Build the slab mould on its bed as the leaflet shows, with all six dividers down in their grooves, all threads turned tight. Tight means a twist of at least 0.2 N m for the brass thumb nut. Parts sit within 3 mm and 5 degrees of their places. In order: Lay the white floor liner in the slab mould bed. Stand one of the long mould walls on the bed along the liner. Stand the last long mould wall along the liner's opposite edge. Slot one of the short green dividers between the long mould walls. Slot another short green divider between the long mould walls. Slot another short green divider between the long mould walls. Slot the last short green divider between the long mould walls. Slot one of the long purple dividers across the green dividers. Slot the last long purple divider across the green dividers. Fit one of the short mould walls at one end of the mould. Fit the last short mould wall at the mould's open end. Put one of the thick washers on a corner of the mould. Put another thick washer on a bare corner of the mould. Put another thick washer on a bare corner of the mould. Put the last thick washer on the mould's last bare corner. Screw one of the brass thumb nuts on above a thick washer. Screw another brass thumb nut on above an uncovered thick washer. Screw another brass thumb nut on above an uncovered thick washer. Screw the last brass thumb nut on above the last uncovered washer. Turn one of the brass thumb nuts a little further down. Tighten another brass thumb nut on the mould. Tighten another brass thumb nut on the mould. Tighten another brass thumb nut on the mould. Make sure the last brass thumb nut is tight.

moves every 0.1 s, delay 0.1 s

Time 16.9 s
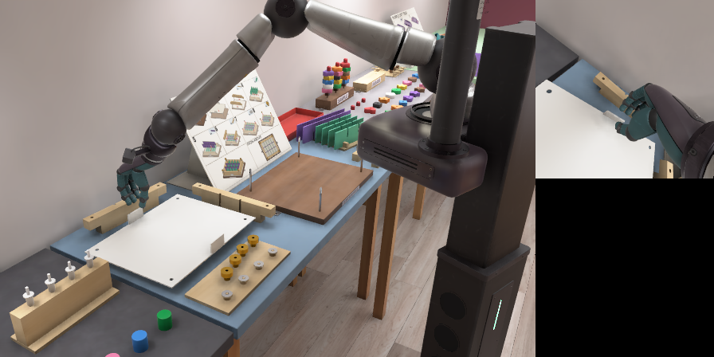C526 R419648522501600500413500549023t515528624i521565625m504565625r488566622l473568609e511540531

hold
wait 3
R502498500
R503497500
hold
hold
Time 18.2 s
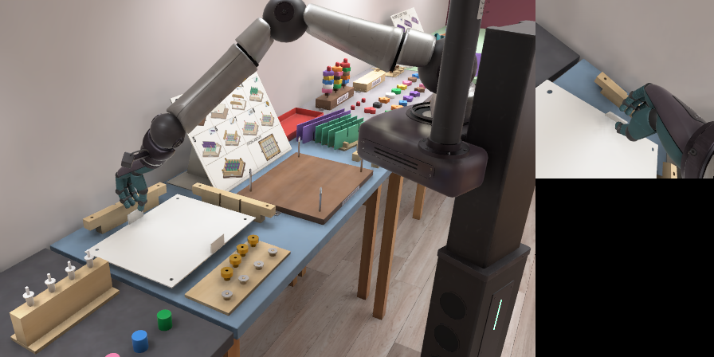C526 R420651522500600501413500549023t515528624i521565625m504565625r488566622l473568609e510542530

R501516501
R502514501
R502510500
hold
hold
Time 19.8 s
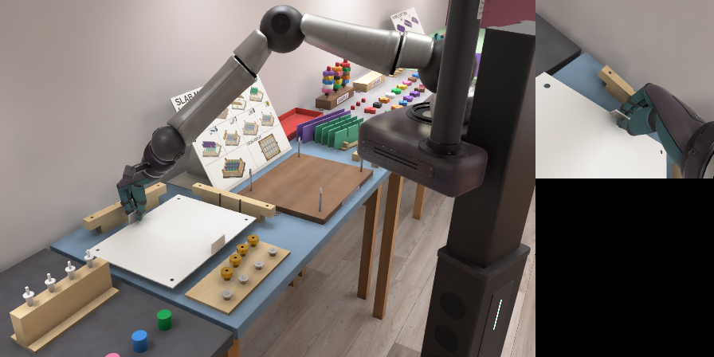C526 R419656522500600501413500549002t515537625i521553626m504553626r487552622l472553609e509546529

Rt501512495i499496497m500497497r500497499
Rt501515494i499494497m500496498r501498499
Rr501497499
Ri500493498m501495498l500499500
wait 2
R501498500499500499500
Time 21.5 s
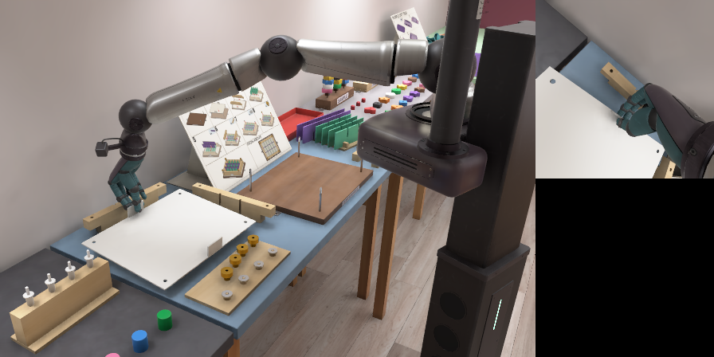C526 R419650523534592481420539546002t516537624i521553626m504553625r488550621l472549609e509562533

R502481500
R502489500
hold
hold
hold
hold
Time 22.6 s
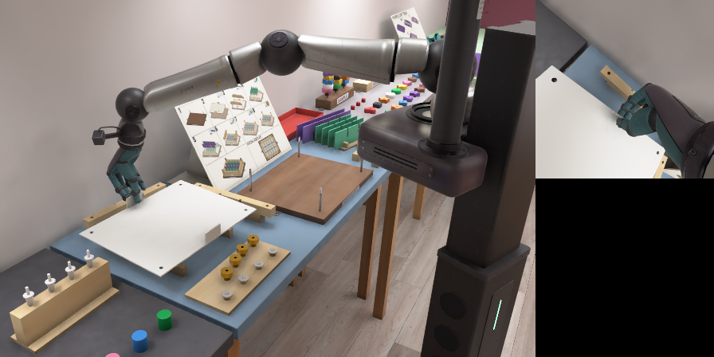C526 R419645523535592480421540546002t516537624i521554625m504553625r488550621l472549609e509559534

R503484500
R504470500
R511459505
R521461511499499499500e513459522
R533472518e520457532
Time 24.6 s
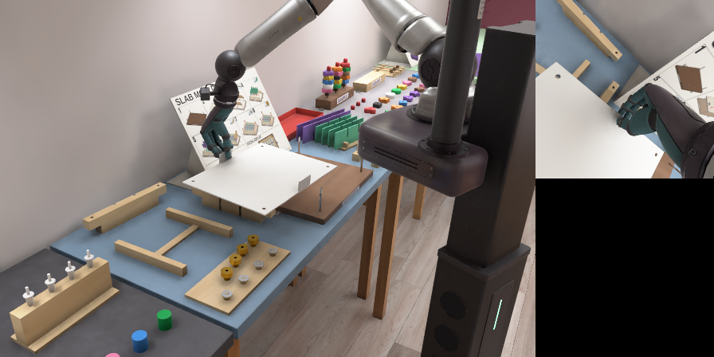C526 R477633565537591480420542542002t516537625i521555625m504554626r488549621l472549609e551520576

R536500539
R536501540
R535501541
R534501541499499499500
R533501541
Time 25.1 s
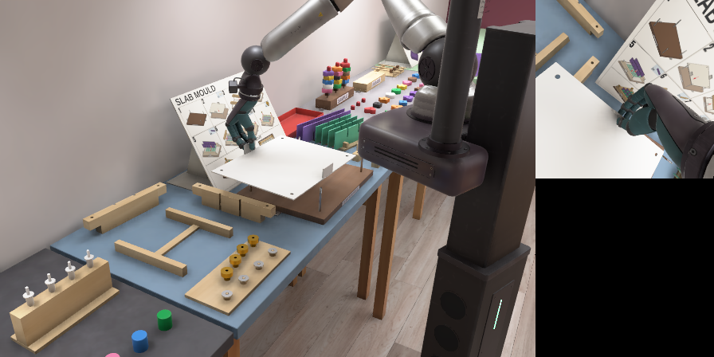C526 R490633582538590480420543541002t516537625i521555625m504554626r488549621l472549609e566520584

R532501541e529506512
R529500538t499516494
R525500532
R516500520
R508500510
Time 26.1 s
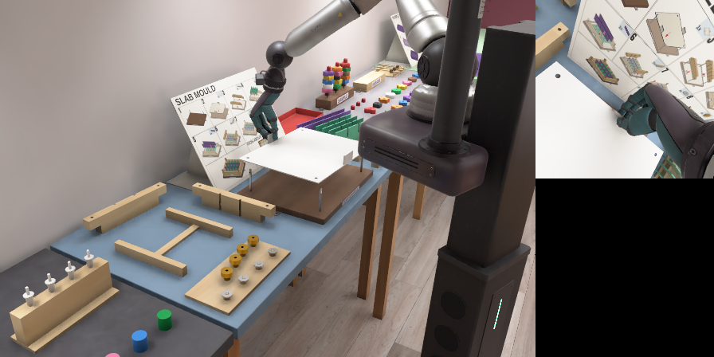C526 R503634600538590480419543541002t515537625i521555625m504554626r488549621l472549609e578523589

R500499499
hold
R500499499
hold
hold
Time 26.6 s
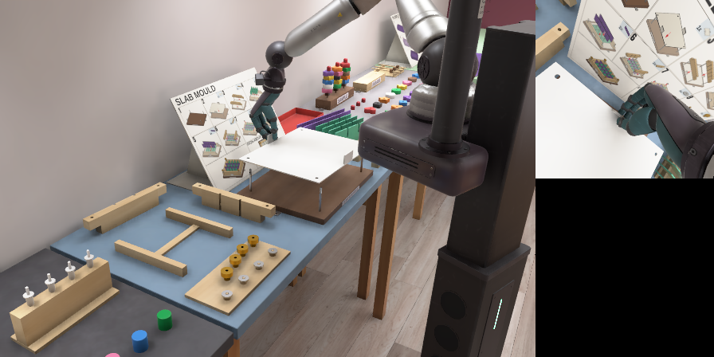C526 R503634600538590480419543541002t515537625i521555625m504554626r488549621l472549609e577523589

R500502498500498499500
R500506498500496498500
R500509498500495498500
R500509498500496498500
R500506499500497499500
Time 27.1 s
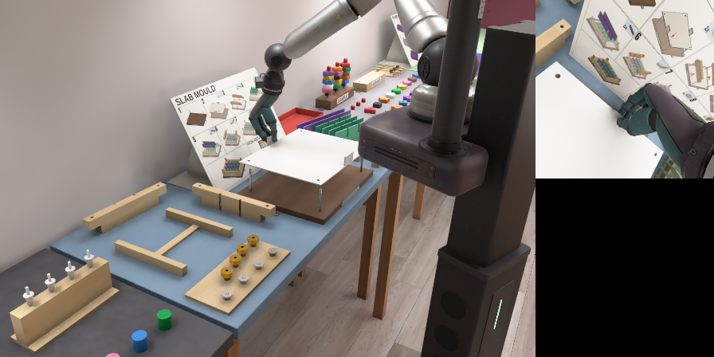C526 R503637600540590482418544537002t515537625i521555625m504554626r488549621l472549609e576525589

hold
hold
R501498499500500499500
hold
Rt499516494i500493498m500495498
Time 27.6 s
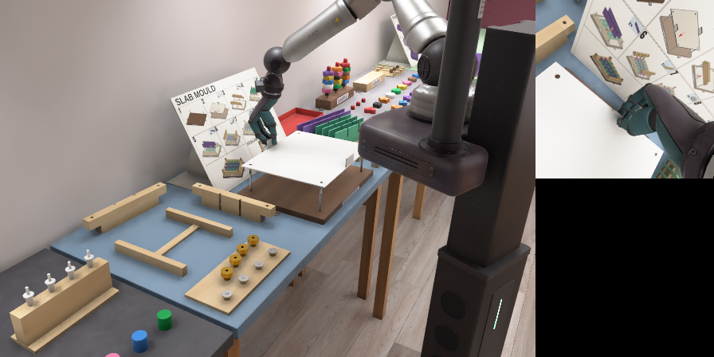C526 R503638600541590483418544536002t515538625i521555625m504554626r488549621l472549609e575526590

R501500500
R502504500
R502509500500501500500
R502511500
R501511499
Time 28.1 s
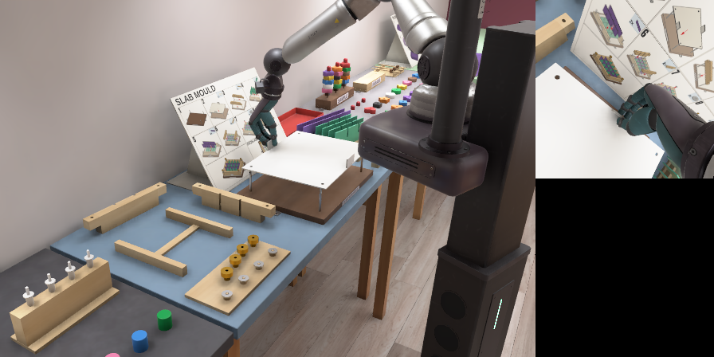C526 R503641600540590483418544537002t515538625i521555626m503554626r488549621l472549609e575527590

R501507499
hold
hold
hold
R501503500
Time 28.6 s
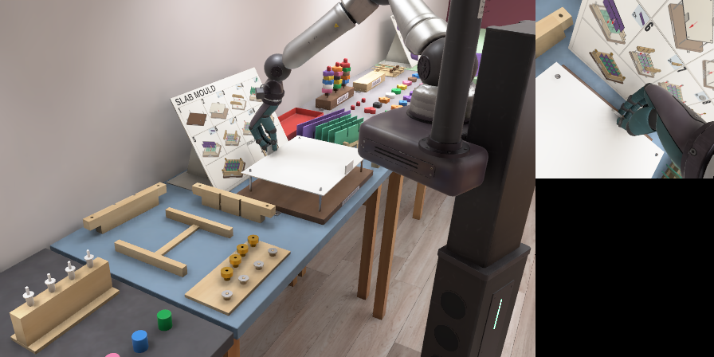C526 R503643600540590483418544537002t515538625i521555626m503554626r488549621l472549609e574528590

R500507500499500499500
R500509500
R501508500
R501505499
hold
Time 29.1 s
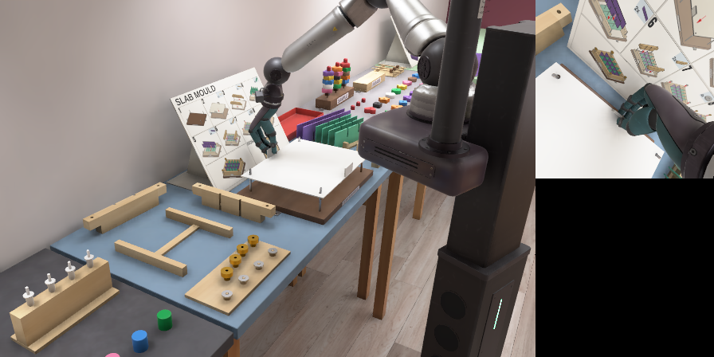C526 R503646600540590483418544537002t515538625i521555626m503554626r488549621l472549609e573531591

hold
hold
R502508500499500500500
R502518499
R502525499e492516503
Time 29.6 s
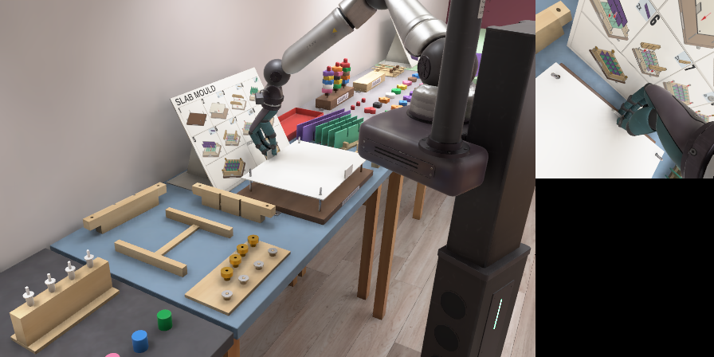C526 R503649600540590482418544536002t515538625i521555626m503554626r488549621l472549609e573533592

R501525499
R500520499
R501515499
R501508499
hold
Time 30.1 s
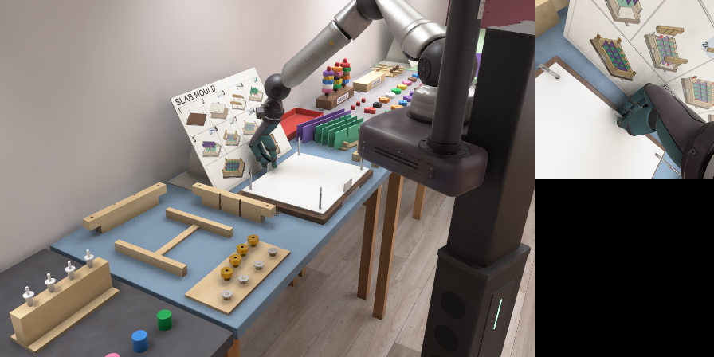C526 R503658600540590482418544536002t515537625i521555626m503553626r488549621l472549609e570538593

hold
R502501499500500500500t498512495i500495498m501496498
Rt499504499i500498500m500499500
Rt500499500i500501500m500501500r500501500l500501500
Rt500497500i500504500m500504500r500504500l500504500
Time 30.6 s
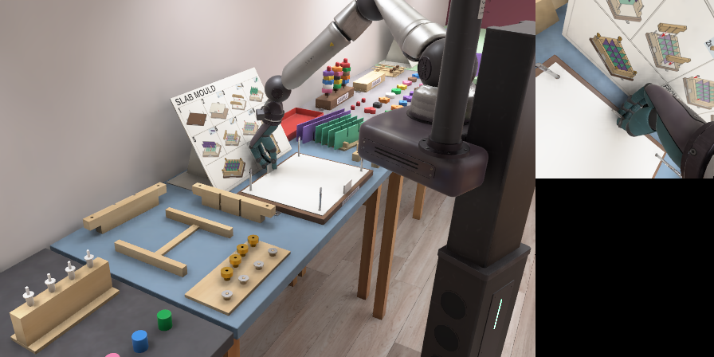C526 R503658600539590483417543537003t515536625i521555626m504553626r488549621l472549609e570538593

Rt500496500i500506500m500506500r500506500l499505500
Rt500496500i500506500m500508500r500509500l500512500
Rt500499500i500506500m500505500r500508501
Rl501507500
R500500500i500505500l501503500
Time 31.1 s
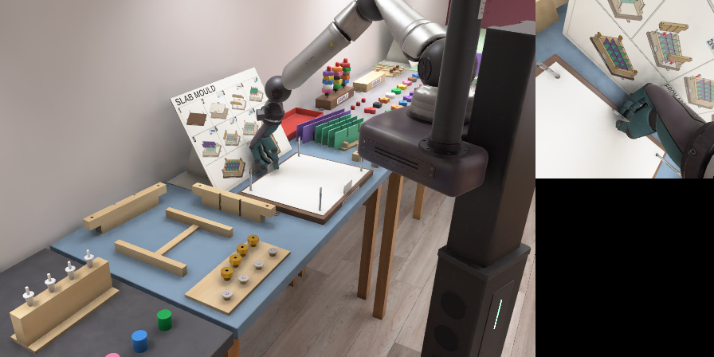C526 R503658600540590482418544536013t515532625i521559625m504560625r488559621l472561609e570538593

Ri500504501
Rl500501500
Rm501502501
R501498499i500504502
R501485499
R501470499
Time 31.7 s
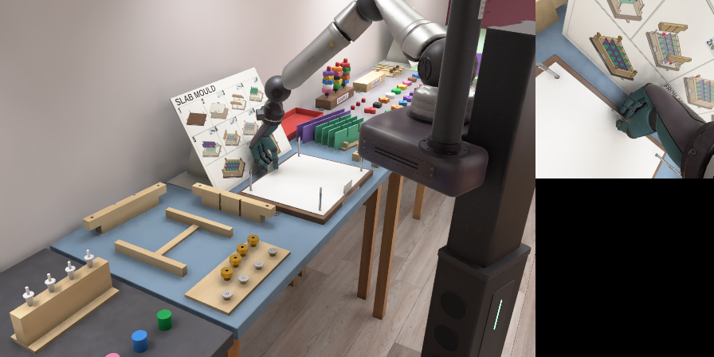C526 R503658600540590482418544536013t515533625i521561625m505561626r488560621l472563609e570538593

R501460500i500499500m499500500
R500460499i500497500m499499500
R501473500i500497499
R501486499
hold
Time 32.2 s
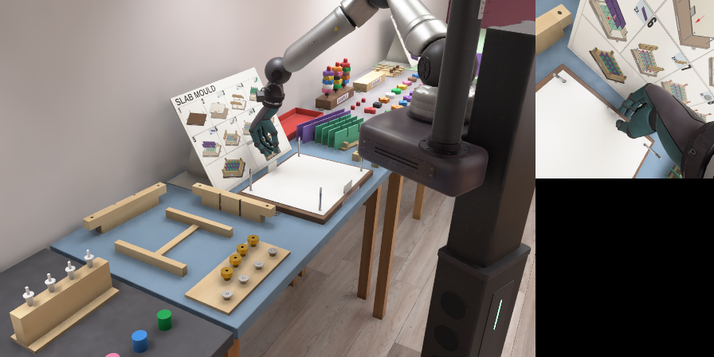C526 R503644600540590482418543536013t515533625i521561626m504561626r488560621l472563609e575530591

hold
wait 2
Rt500496501i501507502m500503500
Rt499482502i501521503m500514502r501490492l501496498
Rt499467501i502532502m501525503r502480474l506481486
Rt500461498i502534498m502537500r502481458l508474467
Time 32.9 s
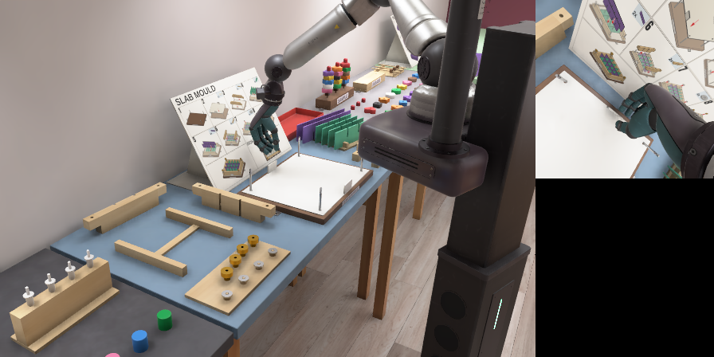C526 R503643600540590482418544536033t515523626i522574628m504568627r488555617l473560608e575530591

Rt501471496i502525496r501491458l505482457
Ri501514497m502522497r501499474
Rt500494498m501510498r500502489l500501484
Rr500500498l500502495
Rr500500498l500501497
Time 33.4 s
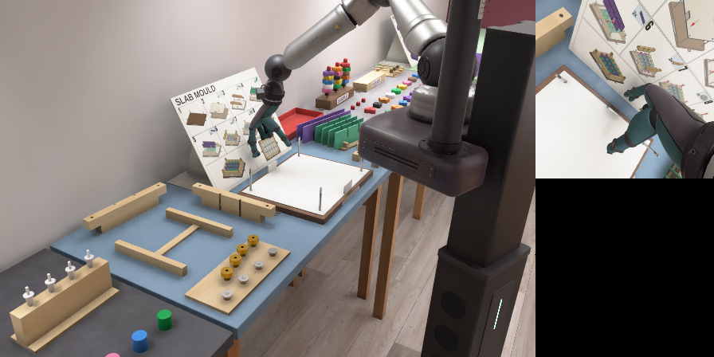C526 R503644600540590482418544536096t515488623i524604625m506606626r490540570l479538563e575530591

Ri500502499r500500498l500501497
Rr500500498
Rr500500498l500500499
Rr500500498
hold
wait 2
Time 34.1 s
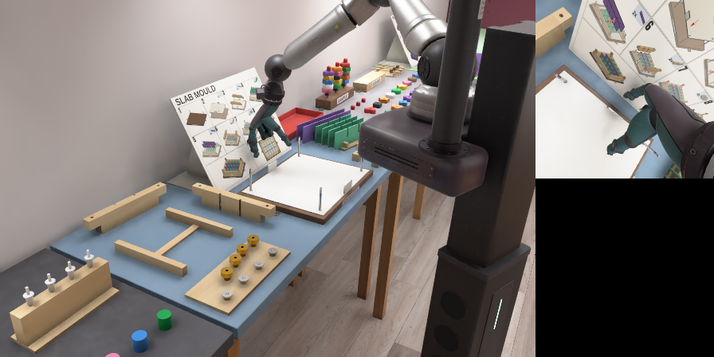C526 R503644600540590482418544536096t515488623i523602626m506606625r490540566l479539560e575530591

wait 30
R517499505501512502500t500510502i500497500m500494500e506487496
R535499511502525504500t500518502i500490500m500488500e514475492
R553499517503538505500m500488500e517463486
R562500518504544505500t500512500m500488500
R566500520506548505500t500510500i500494499m500488500
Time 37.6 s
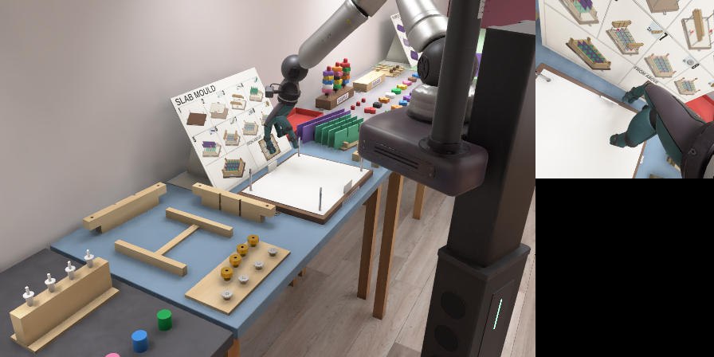C526 R518644605526592472436538566072t515506625i523591626m506593625r490540566l479539560e580518587

R567500520507549504500t500513500i500490500m500488500
R566499520507550503500t500513500i500489500m500488500e472469470
R566499520507550502500t500510500i500489500m500488500e465478473
R565499522508551500500t500507500i500489500m500489500e467488479
R565499523508552499500t500502500i500495500m500495500e476496488
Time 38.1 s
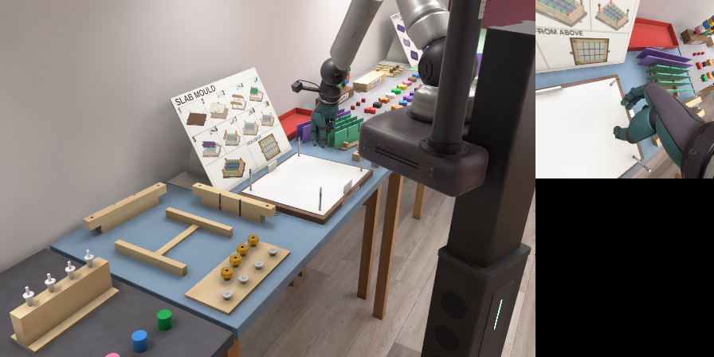C526 R548644616497596474507526596037t515522625i523575626m506573625r490540566l479539560e570505575

R564499524508553497500t500502500i500494500m500496500
R563499525508553496500t500503499i500498499m500498499
R561500526507554495500t500500499i500499500m500499500
R559501527506554494500t500501500i500498500m500499500
R556501529505555493500t500499500
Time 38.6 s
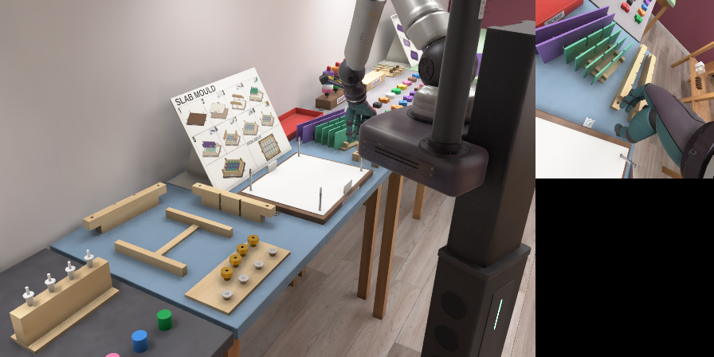C526 R575644629489599492577514562033t515523624i523571626m506571625r490540566l479539560e570508577

R553501530504554492500
R549501532502554492500e514533526
R547501533501554492500
R546501535500554492500
R543503534499552492500e530558531
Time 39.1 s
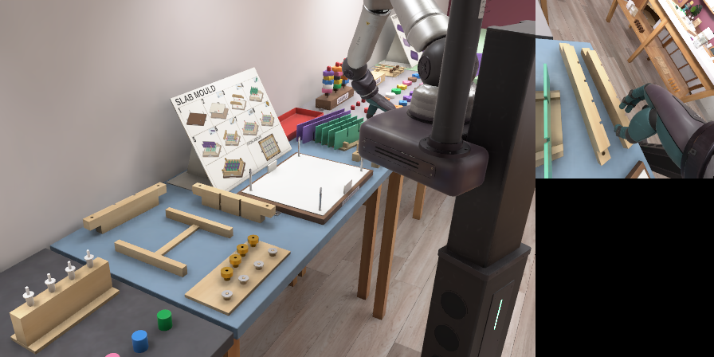C526 R595644644497600501600503492032t515523624i523570626m506570625r490540566l479539560e578523589

R536508528498543494500e536561528
R528512520498532496500e531556521
R517510511499518498500e518538512
Re507519505
hold
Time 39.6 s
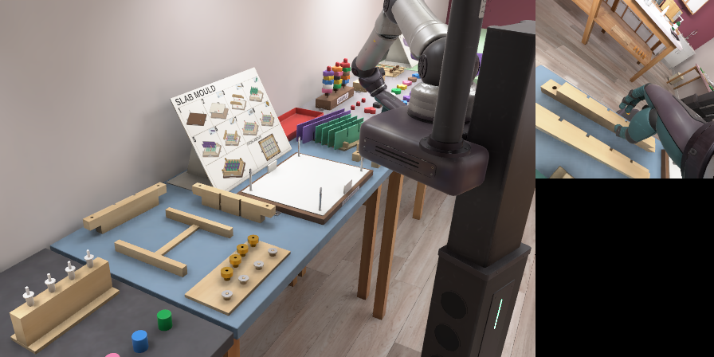C526 R606648653503600498586496449032t515523624i523570626m506570625r490540566l479539560e588543597

hold
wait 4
R499499499
hold
hold
hold
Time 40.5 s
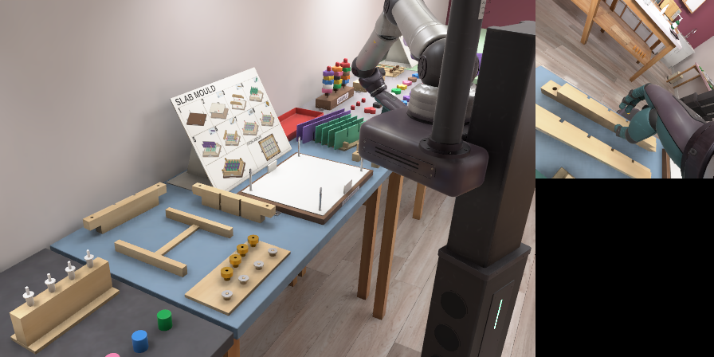C526 R605648653503600498586496449032t515523624i523570626m506570625r490540566l479539560e588543597

R500507499499500499500
R499514499
R499520499e503521504
R499518499e508519504
R500513499e507512501
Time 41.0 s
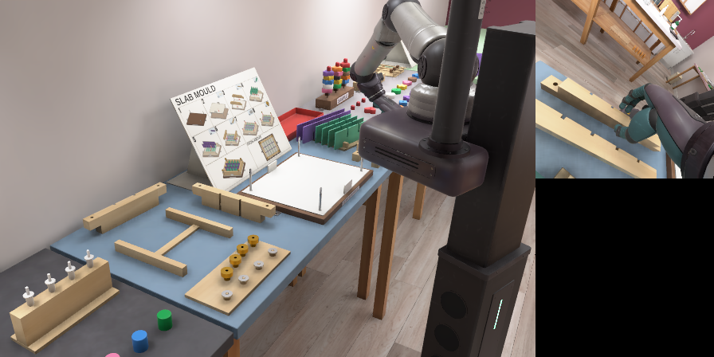C526 R605655653504600497586495449032t515523624i523570626m506570625r490540566l479539560e589549598

hold
R500501499
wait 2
Rt500504500i500494500m500495500
hold
Rt500504500i500494500m500495500
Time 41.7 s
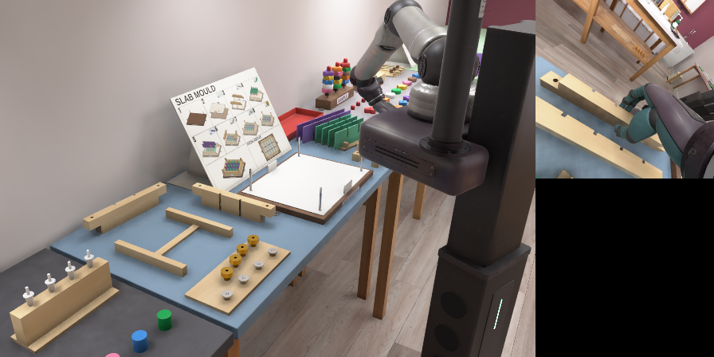C526 R605656653504600497586495449026t515526624i523566626m506567625r490540566l479539560e590550598

Rt500504500i500499500m500495500
R500499499t500504500m500495500
Rt500501500m500500499
Rt500503499i500495499m500498498r500500499
Rt501508497i500493498m500495497r500500497l500500498
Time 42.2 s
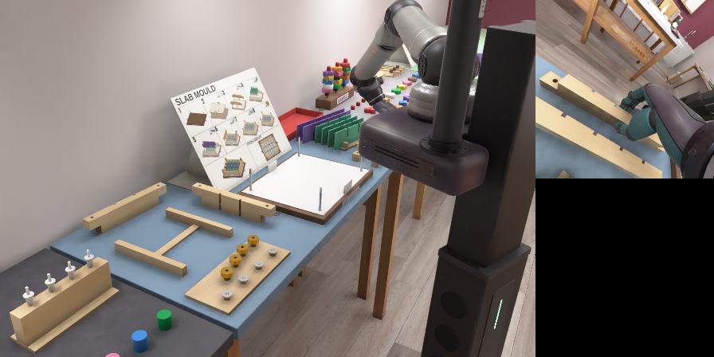C526 R605656653504600497586495449022t515528624i523565626m506565625r490540566l479539560e590550598

Rt501512497i499492498m500493498l501500497
Rr500500497
Rr500500497l501501497
Rr500500497
Rr500500497l500500498
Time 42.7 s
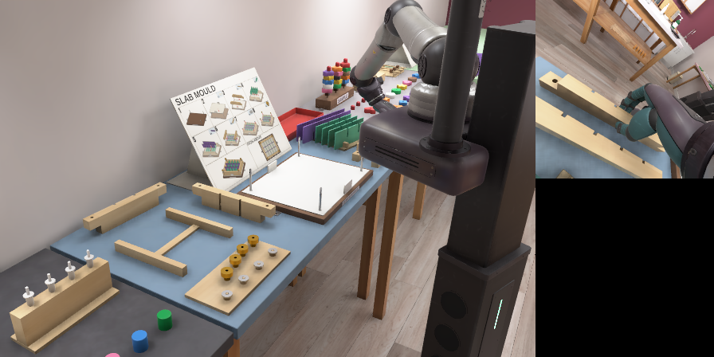C526 R605656653504600497586495449020t515529624i523563626m506563625r490540561l479540555e590550598

Rr500500497l500500498
hold
Rr500501497l500501498
R500491499
R500475499
R500456499r499501499l500501498
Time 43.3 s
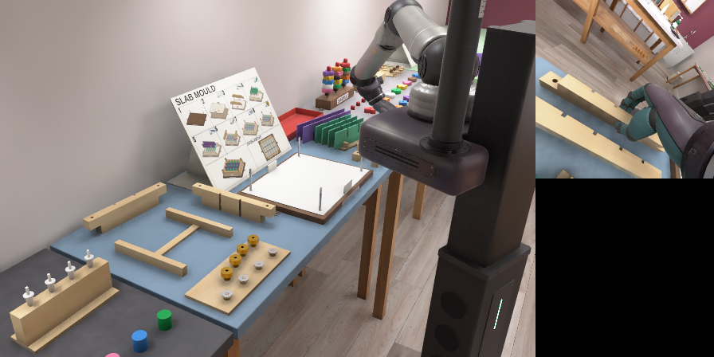C526 R605653653504600497586495449020t515529624i523563626m506563625r490541557l479541552e590548598

R500441498
R495438491500492500500
R487444479500479500500r500502499
R478459466500464500500e487427467
R471475455500453500500e483430461
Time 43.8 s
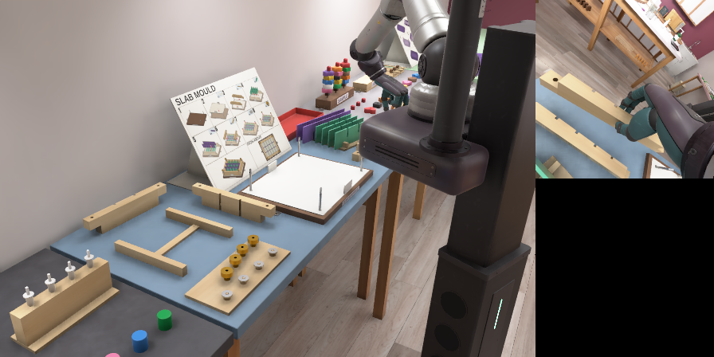C526 R602630647504600499595495469020t515529624i523563626m506563625r490543556l478542551e590522590

R468487449500447500500e482439459
R467494447499445500500
R467496447499444500500
R467496447499444500500
R467496447500444500500
